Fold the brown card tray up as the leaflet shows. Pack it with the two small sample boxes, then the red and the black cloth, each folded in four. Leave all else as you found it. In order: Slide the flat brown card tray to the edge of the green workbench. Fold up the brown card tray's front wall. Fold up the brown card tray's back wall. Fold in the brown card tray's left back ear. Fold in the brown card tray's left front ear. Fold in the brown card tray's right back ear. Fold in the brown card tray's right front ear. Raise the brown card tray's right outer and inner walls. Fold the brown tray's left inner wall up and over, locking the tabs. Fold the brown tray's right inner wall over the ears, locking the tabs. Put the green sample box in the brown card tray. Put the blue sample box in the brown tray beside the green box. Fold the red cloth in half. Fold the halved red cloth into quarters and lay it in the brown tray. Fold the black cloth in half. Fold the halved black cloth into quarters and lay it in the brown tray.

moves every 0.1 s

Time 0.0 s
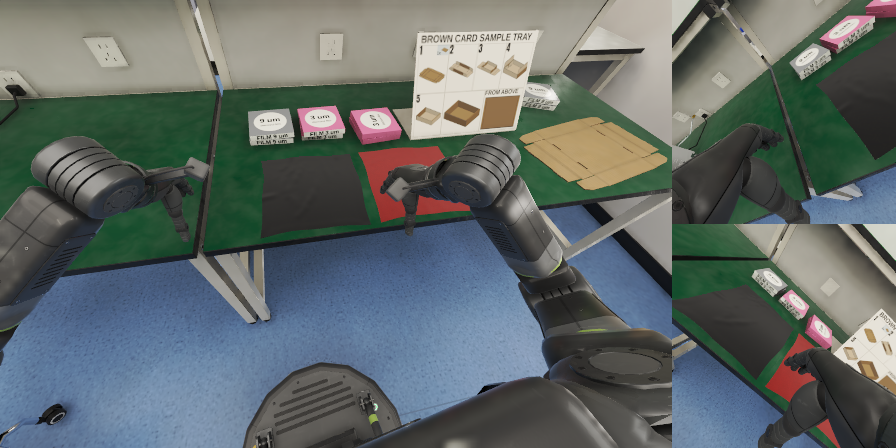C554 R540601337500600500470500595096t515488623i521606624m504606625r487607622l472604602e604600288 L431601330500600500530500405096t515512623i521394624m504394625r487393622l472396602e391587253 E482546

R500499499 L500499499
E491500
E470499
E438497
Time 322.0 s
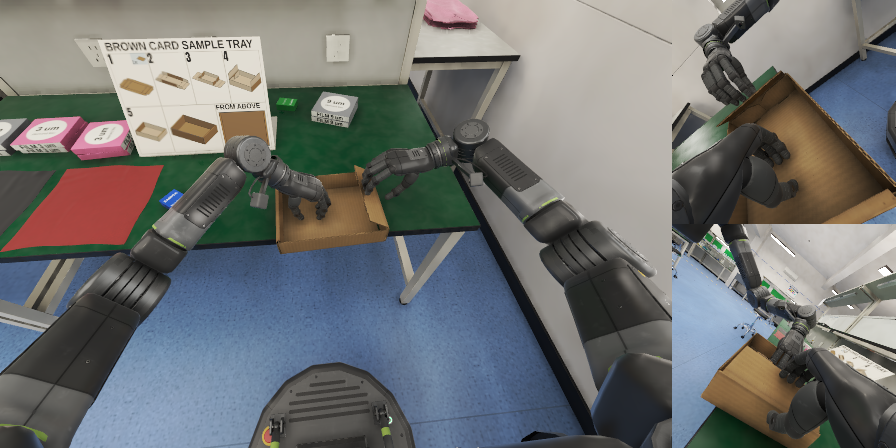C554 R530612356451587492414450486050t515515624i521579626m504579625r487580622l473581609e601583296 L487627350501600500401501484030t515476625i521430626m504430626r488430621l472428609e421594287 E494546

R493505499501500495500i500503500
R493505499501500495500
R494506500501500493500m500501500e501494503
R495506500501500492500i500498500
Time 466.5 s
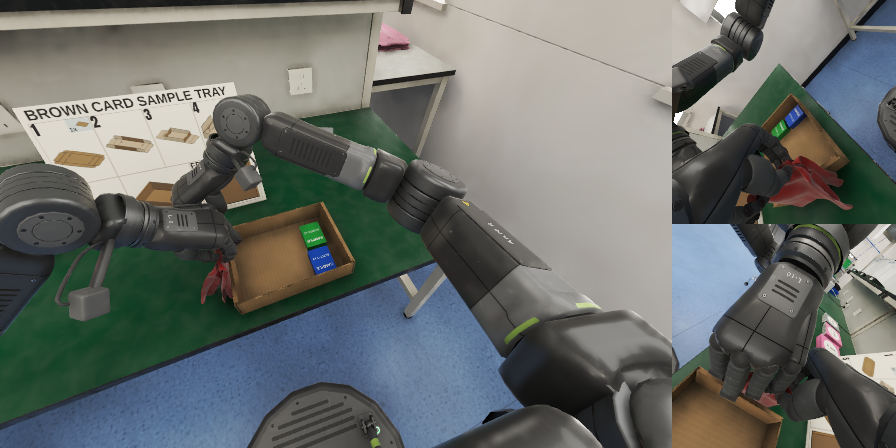C551 R447597327497600498408496460000t516544622i523557625m504556624r488552622l472554609e541568323 L455597310492598518408500460000t515455622i521442625m504442625r487446622l472445609e387587248 E483543

R516502506e516502502 L516502505
R516502505 L516502505500500501500
R515502505500500501500 L515502505500500502500
R514504505499500502500 L514503505
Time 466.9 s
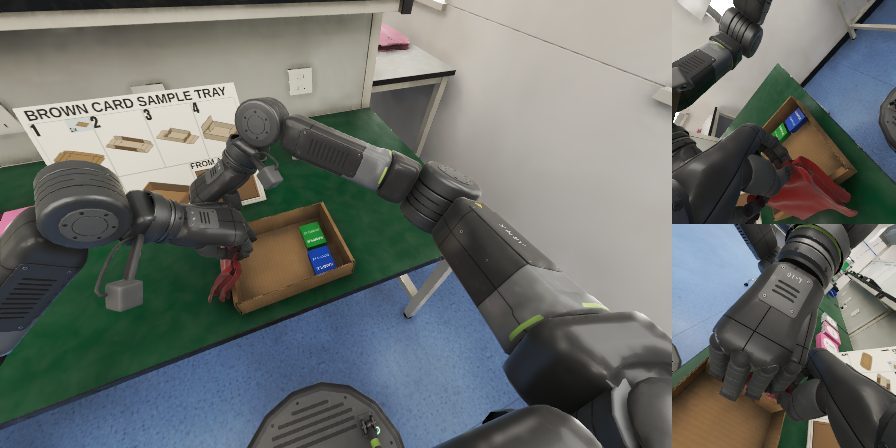C551 R452598329495600498409494460000t516544622i523557625m504556624r488552622l472554609e548569323 L460598312490598518408498461000t515455622i521442625m504442625r487446622l472445609e391588253 E483543

R514504505 L513504505500500502500
R513504505499500501500 L514505505
R513504505500500501500 L514505505499500502500
R513505505499500502500 L513505504
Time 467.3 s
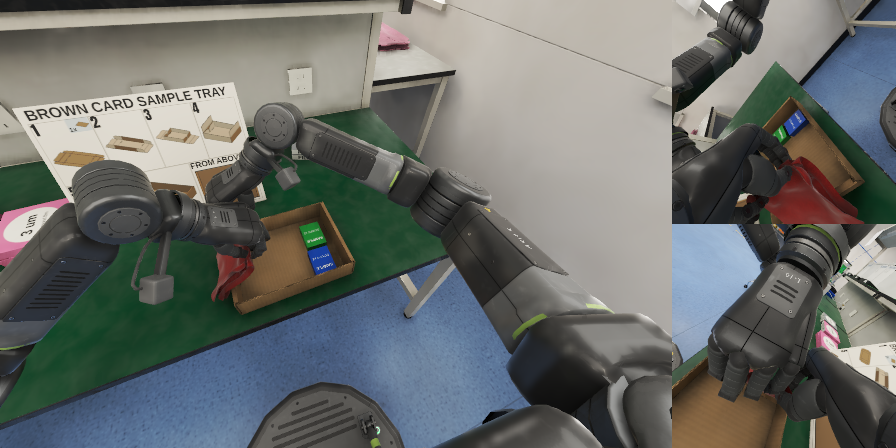C551 R457601331493600497409492460000t516544622i523557625m504556624r488552622l472554609e552572323 L465601315488598517408495461000t515455622i521442625m504442625r487446622l472445609e395589257 E483543

R513506504499500502500 L513505504499500502500
R513506505499500502500 L513506504
R513506504 L513506505500500502500
R513506505500500502500 L513506505
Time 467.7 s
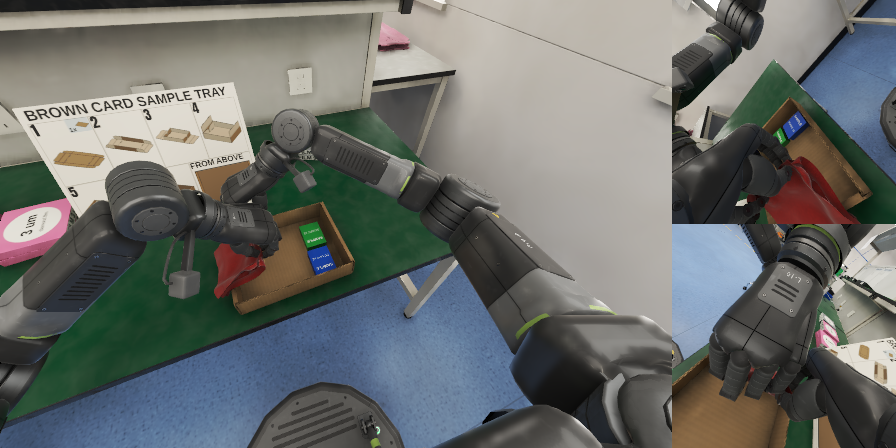C551 R462603333491599496409490460000t516544622i523557625m504556624r488552622l472554609e557575322 L470603317485598516408493461000t515455622i521442625m504442625r487446622l472445609e399590261 E483543

R513506504500500502500 L513506504500500502500
R513507504499500502500 L512506504499500501500
R512507504 L512507504499500502500
R511507505499500501500 L512507504
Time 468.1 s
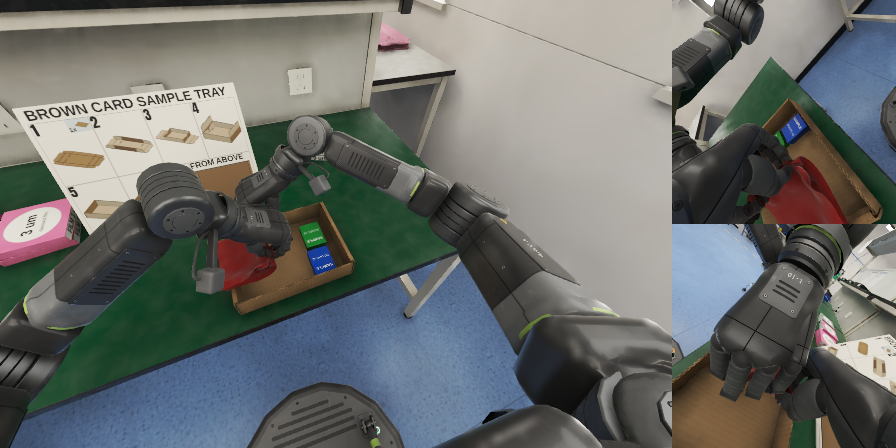C551 R467606335488599495409487460000t516544622i523557625m504556624r488552622l472554609e562577321 L474606319483598515408490461000t515455622i521442625m504442625r487446622l472445609e403590264 E483543

R511507505499500502500 L512507504500500502500
R512508504 L511507504499500502500
R512508504499500502500 L511507504499500502500
R511508503499500502500 L511508504
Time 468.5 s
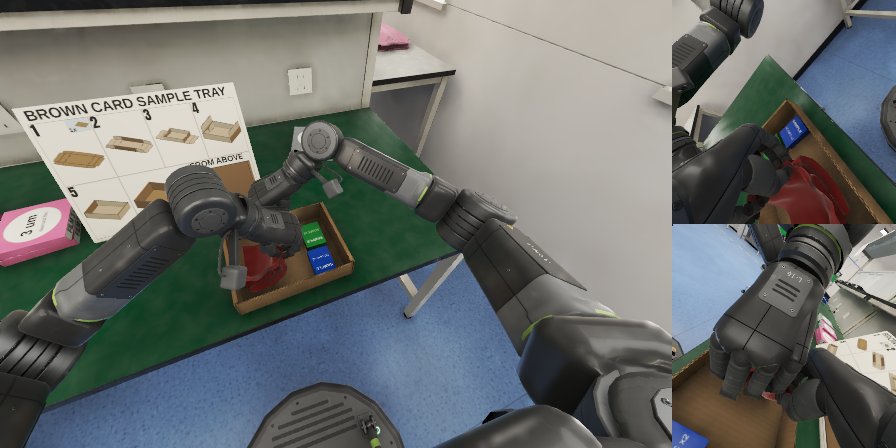C551 R471610337486599493410484460000t516544622i523557625m504556624r488552622l472554609e566580320 L478610321481597513409487461000t515455622i521442625m504442625r487446622l472445609e407591267 E483543

R511508503 L511509504500500502500
R511508504500500502500 L511509503500500502500
R511509504499500502500 L510509503500500502500
R510509504499500502500e509504497 L510509503499500502500
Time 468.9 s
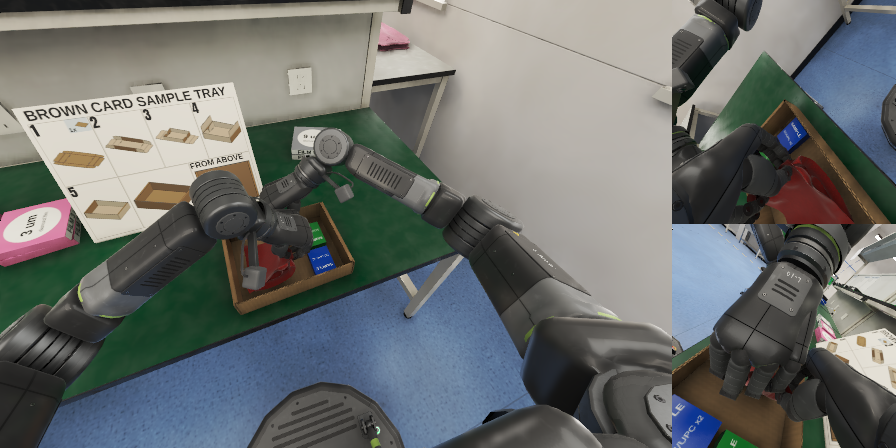C551 R475613339483598492410481461000t516544622i523557625m504556624r488552622l472554609e569582318 L483614322479597513409485461000t515455622i521442625m504442625r487446622l472445609e411592269 E483543

R509509503499500502500e508503497 L510509504
R508508503 L508507503
R506505502 L506505502500500501500
R503502501
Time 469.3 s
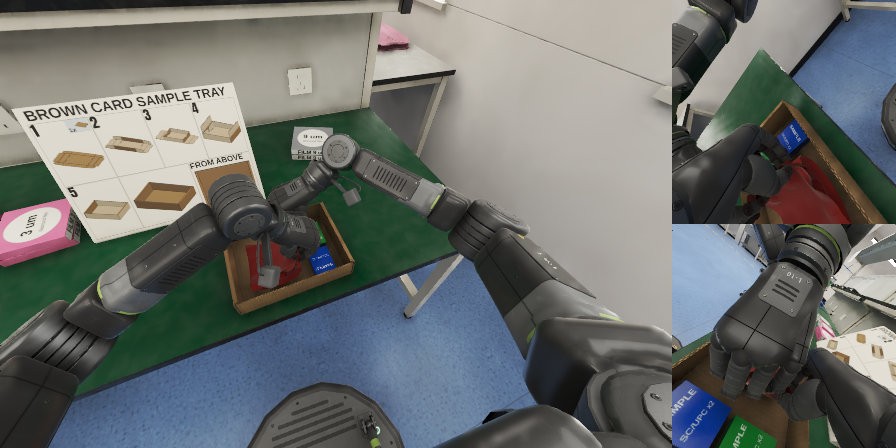C551 R478617340481598491410480461000t516544622i523557625m504556624r488552622l472554609e572583317 L485617324477597512409483461000t515455622i521442625m504442625r487446622l472445609e414593271 E483543

hold
hold
L500499499
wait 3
R499499498500500501500 L499499498
hold
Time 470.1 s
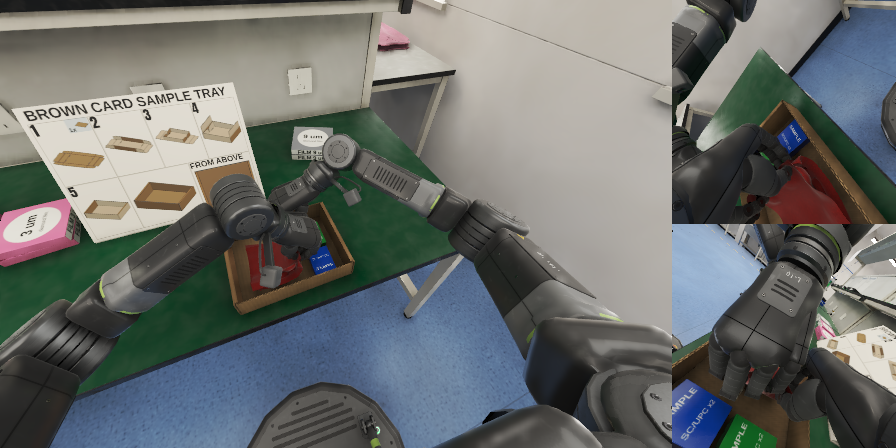C551 R478617340481598491410479461000t516544622i523557625m504556624r488552622l472554609e572584317 L486617324476596512409483461000t515455622i521442625m504442625r487446622l472445609e414593271 E483543

R499499498
hold
hold
R500500500 L500500499
R501502500500500501500 L501502500499500501500
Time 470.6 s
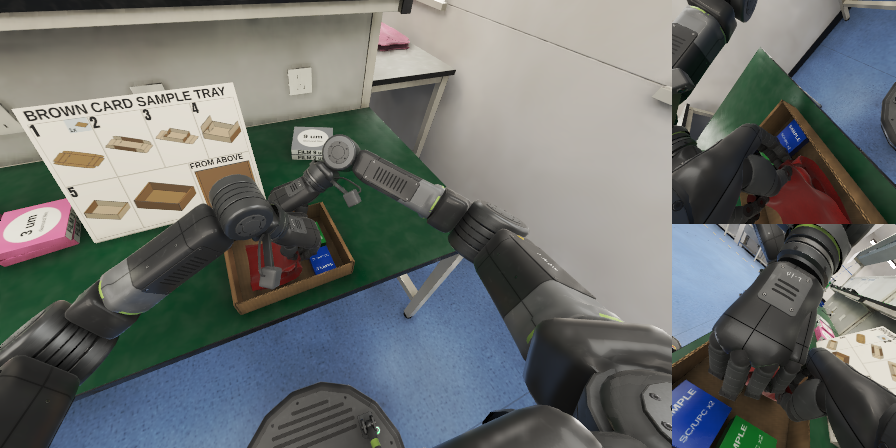C551 R478617340481598491411479461000t516544622i523557625m504556624r488552622l472554609e572584317 L485617323476596512409483461000t515455622i521442625m504442625r487446622l472445609e414593271 E483543

R502504500 L502504500499500502500
R503505500499500502500 L503505500499500502500
R503505500 L502505500500500502500
R502505500499500502500 L502505500499500502500
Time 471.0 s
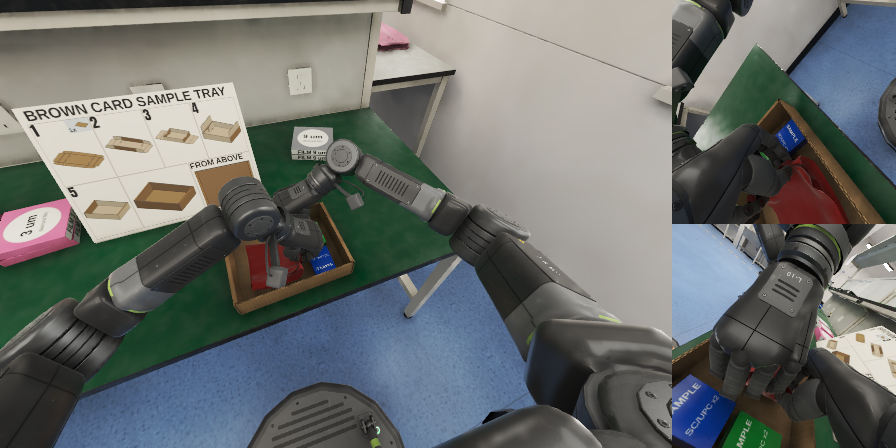C551 R478619341478597490411476461000t516544622i523557625m504556624r488552622l472554609e573585316 L486619324474596511410479461000t515455622i521442625m504442625r487446622l472445609e416593272 E483543

R501505500499500502500 L501505500
R501505500 L501505500499500502500
R500505499500500502500 L500505499
R500505499 L500505499500500502500
